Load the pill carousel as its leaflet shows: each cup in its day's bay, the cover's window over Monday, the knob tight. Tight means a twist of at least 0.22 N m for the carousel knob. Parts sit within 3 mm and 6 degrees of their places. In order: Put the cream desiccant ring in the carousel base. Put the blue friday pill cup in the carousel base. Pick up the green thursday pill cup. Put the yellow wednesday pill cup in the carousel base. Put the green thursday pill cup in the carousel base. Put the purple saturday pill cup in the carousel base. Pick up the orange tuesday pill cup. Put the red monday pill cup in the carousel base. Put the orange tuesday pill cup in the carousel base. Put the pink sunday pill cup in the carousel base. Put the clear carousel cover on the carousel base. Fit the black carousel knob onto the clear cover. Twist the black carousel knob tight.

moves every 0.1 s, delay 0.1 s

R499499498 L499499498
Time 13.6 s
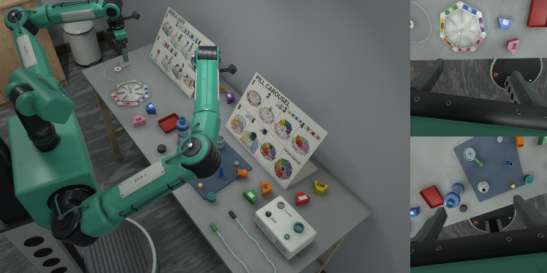C549 R505733490500600499540499409110e499690397 L412735572500600499540500408110e321694565

R494505494
R485515488
R476526481
R468534475
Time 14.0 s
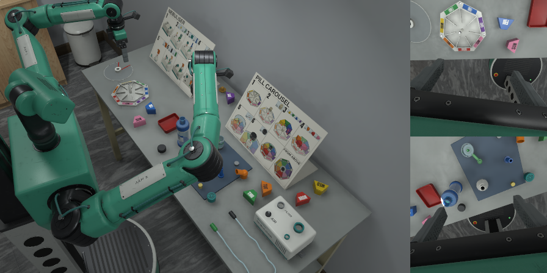C549 R498741484501600499541499409110e501692393 L412735572500600499540499408110e321694565

R463539472
R462540471e509511479
R462540471e507510482
R462540472e507511485
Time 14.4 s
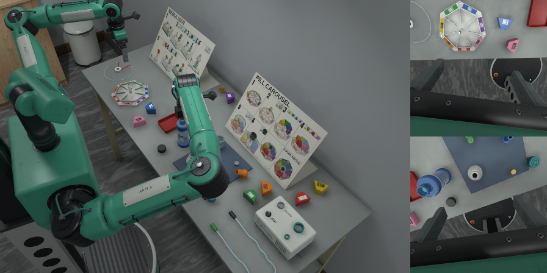C549 R484756474501600500541499409110e505696383 L412735572500600499540499408110e321694565

R466536475e506512489
R473528479e505510493
R483518486e503507496
R492507494
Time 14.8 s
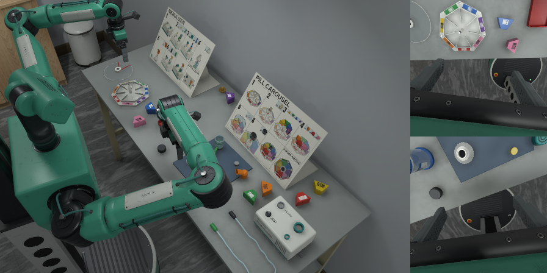C549 R473769465501600500541500409110e507700380 L412735572500600499540499408110e321694565

hold
hold
R500499498501500500500
hold
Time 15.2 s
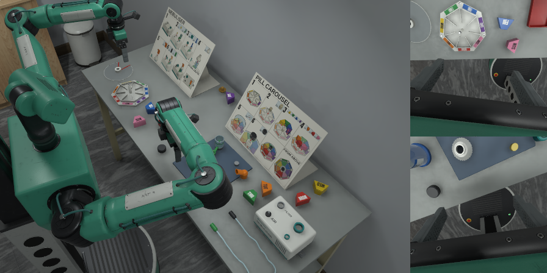C549 R473769465500600500541500409110e507700380 L412735572500600499540499408110e321694565

B500501500
B500505500
B499514500
B498524499
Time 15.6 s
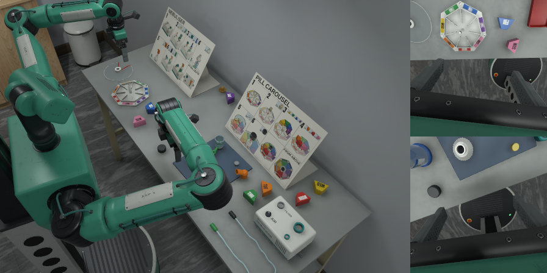C549 R472769468500600501541501409110e506700382 L411735575500600500540500408110e320695567

B497533499
B497541499
B496549499
L499499500 B496556498
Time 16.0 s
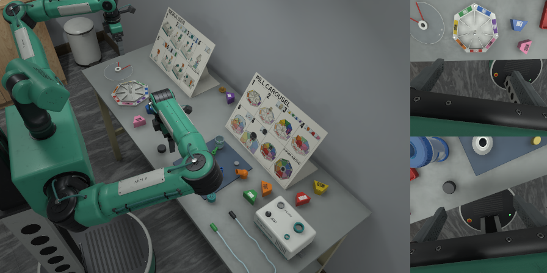C549 R464769481500600501540500408110e498700396 L404735589500600500540500408110e312695582

B495561498
B495565499
B495568499
R499499499 B495570498
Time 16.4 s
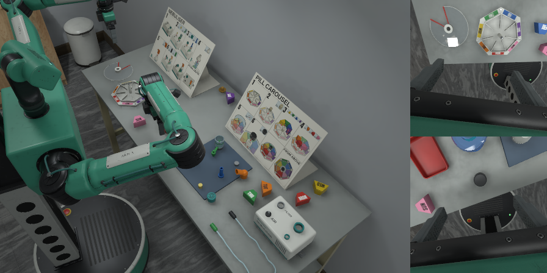C549 R451769505500600500540500408110e485700419 L391735613500600499539500408110e300695606

B495569498
B495568498
B495565499
B495561499
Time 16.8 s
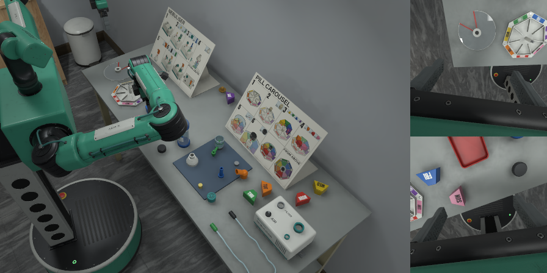C549 R438769530500600500539500408110e471700444 L379735638500600499539499408110e288694631

B496555499
B497548498
B497540499
B497532499
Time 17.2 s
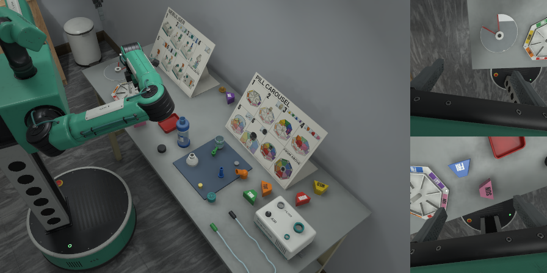C549 R428769550500600500539500408110e462700461 L369735658500600499538499408110e279694650

B498523500
B499514500
hold
hold
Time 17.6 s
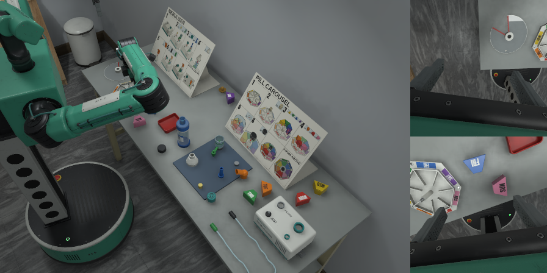C549 R426769554500600500539500408110e458700467 L367735663500600499538499408110e276694656

hold
hold
hold
hold
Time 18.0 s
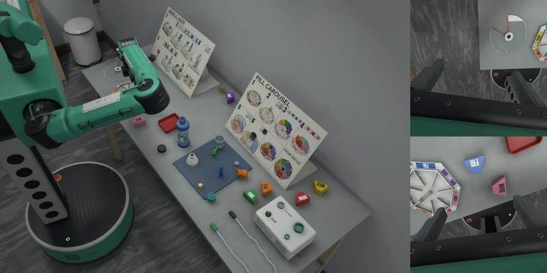C549 R426769554500600500539500408110e458700468 L367735662500600499538499408110e276694656

hold
hold
hold
L499499499
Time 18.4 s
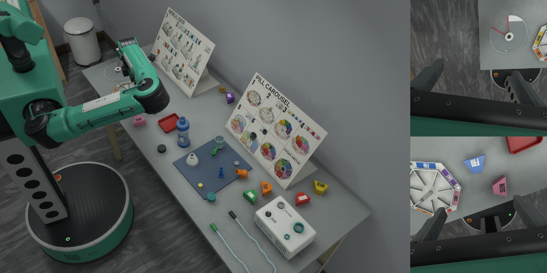C549 R426769554500600500539500408110e458700468 L367735662500600499538500408110e276694656

L498500501
L497500502500499499500
L496500503500499498500
L495500504499498498500e495505500
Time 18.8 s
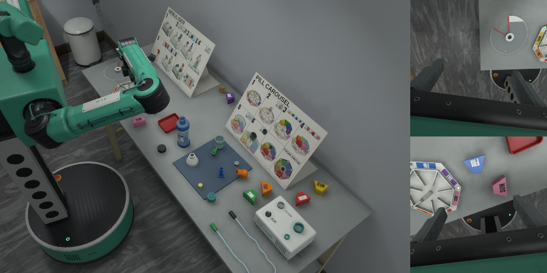C549 R426769554500600500539500408110e459700468 L366736663501600499539499408110e274697656

L495501505499498498500e495504499
L495502506499498497500e494507500
L495503507499498497500
L494503508499498497500
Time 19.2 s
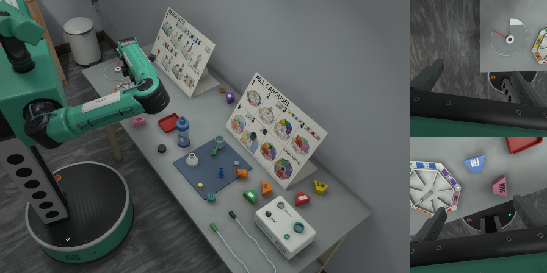C549 R426769554500600500539500408110e459700468 L364737666505600497542495409110e271700656

L494505508499498497500
L495505509499498496500e493517502
L496506509499498496500e495521504
L498507508498498496500e497519504
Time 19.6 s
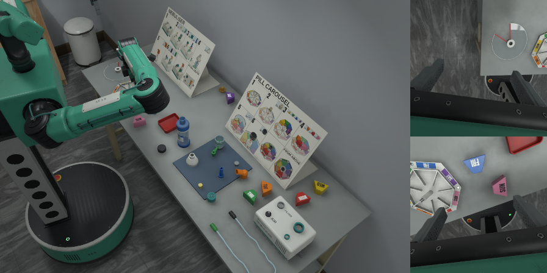C549 R426769554500600500539500408110e459700468 L363740671512599495544491411110e268707657

L499508507498499496500e498519504
L501509507499499496500e499522505
L502509507499499496500e501523506
L505509506498500496500e502522506
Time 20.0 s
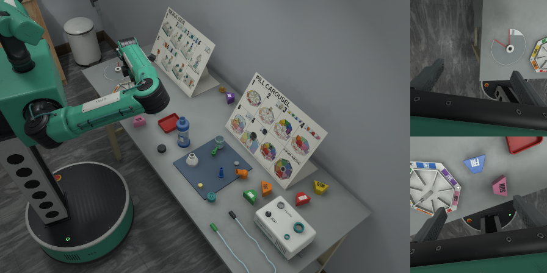C549 R426769554500600500539500408110e459700468 L363744674517598493545486412110e267715658

L507509505499501496500e506522507
L509509503499501496500e507522507
L512507502499502496500e510521508
L514506502500502496500e512518508
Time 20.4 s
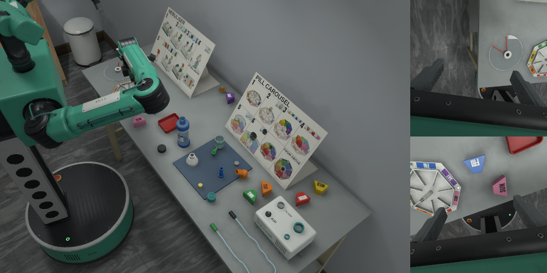C549 R426769554500600500539500408110e459700468 L367748676523597491542482411110e269723660

L515505501500503496500e512516508
L516504501501503497500e515514509
L518502500501503497500e517511509
L519501499502503497500e516508508
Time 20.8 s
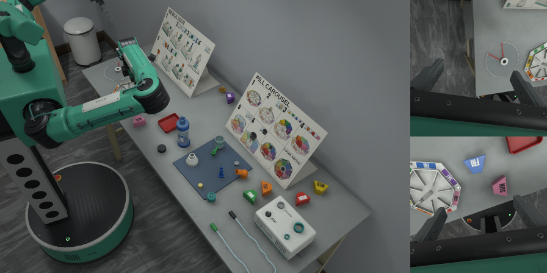C549 R426769554500600500539500408110e459700467 L376750677527596490537480409110e274729664

L518499499502504498500
L518497498503504498500
L519495498504504498500
L518494498504503498500e518501505
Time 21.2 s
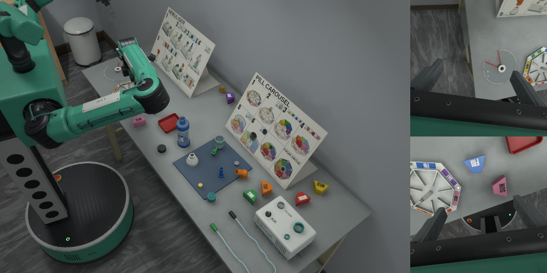C549 R426769554500600500539500408110e458700467 L383749677529595492531483407110e281731666

Re500499502 L517493498504503498500e516496505
Re499500502 L516492498504503498500e514493504
L515490499505503499500e515493503
L516488499505503499500e515491503
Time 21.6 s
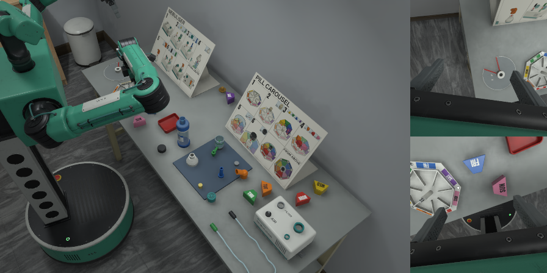C549 R426769554500600500539500408110e458700468 L390746678531595497527489404110e287730668

L515487499505503499500e515490503
L511490499505502499500e511492502
R499499499 L508490500505502499500e511493502
L506490500504501500500e508492501
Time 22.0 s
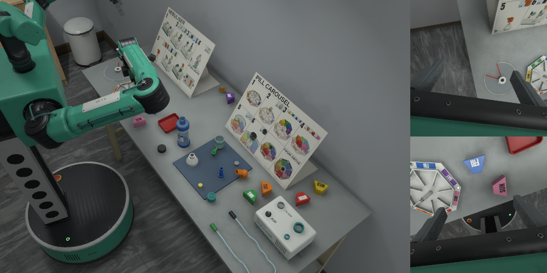C549 R426769554500600500539500408110e458700468 L395743678531595502524494403110e291726669

L506492499503501500500
L506492499503501499500
L504493500503501500500
L502494500
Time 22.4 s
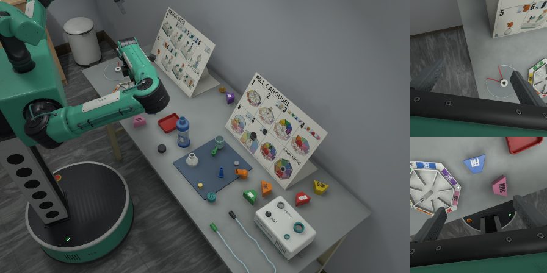C549 R426769554500600500539500408110e458700468 L397740678531595506522498403110e294724670

L501495499501500500500e502495500
L500497499501500499500
hold
hold
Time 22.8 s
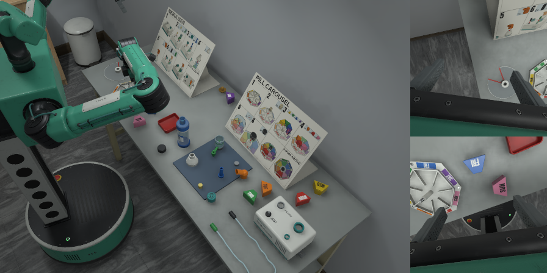C549 R426769554500600500539500408110e458700468 L397739679532594507522500403110e294723670

L500499498
hold
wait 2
L499498498
L498497497
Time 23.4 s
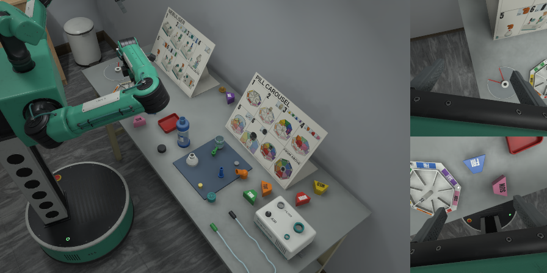C549 R426769554500600500539500408110e458700468 L397739678532595507522500403110e294723670

hold
hold
hold
R503498488 L509508504
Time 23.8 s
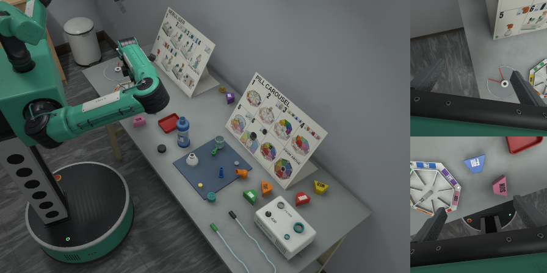C549 R426769554500600500539500408110e458700468 L397739678532594507522500403110e294723670

R507496475 L519519509500500500460
R512494463 L530530514500500501460
R514492455 L536536517501500500460
R515491452 L539539519501501500460
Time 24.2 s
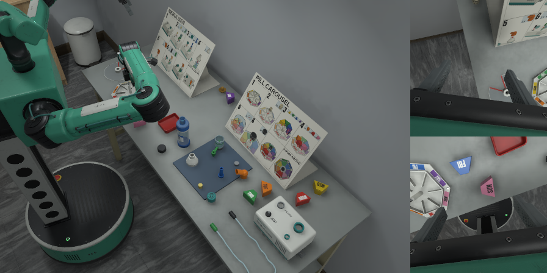C549 R430767540500600501539500408110e459700452 L409750684531595507522500402070e302722671

R514492453e494502450 L538539520500501499478e534497501
R511493460e492501458 L538540520
R508495470 L538539521
R504497483 L539540521
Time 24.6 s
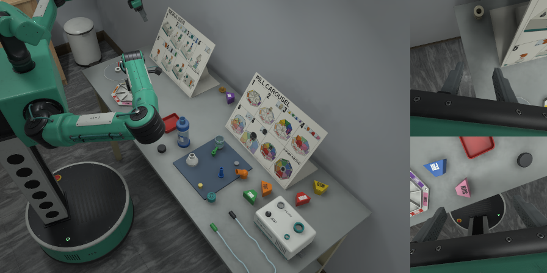C549 R436764523500600501539501408110e456701433 L427769695532595506521499402048e316722672

L540540521
L539540520
L538538519
L532531516e546511491
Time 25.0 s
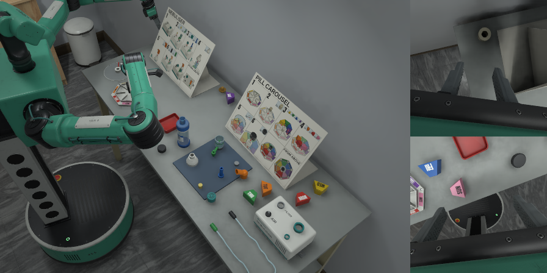C549 R436764523500600500539500408110e456702432 L444786704532595506521499402048e335727670

L524523511501501500500
L512511506
L504503501501500499500
hold
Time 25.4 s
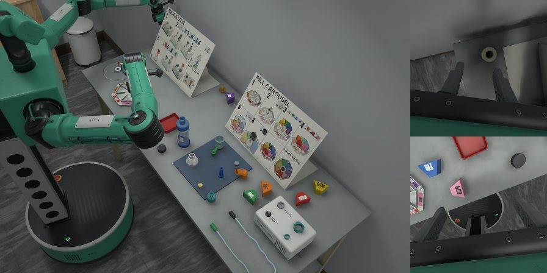C549 R436764523500600500539500408110e456701432 L449791706532595506520499402048e344729668

L499498499
hold
hold
R500499498
R500499497
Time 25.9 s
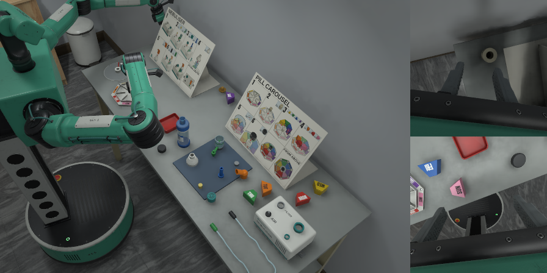C549 R436764523500600500539500408110e456701432 L449791706532594506520500402048e344729668

hold
hold
hold
L503502498500499500503
L506507496500498500500
